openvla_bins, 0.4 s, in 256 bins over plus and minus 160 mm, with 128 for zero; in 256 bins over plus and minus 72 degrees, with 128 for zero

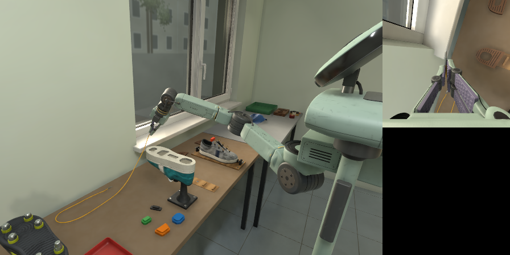R -214 18 1217, -44 68 59, 82 57 -4, 2. Base. Camera 1439, 3 -94 -33

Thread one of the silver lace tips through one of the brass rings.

128 128 128 128 128 128 0 130 114 129
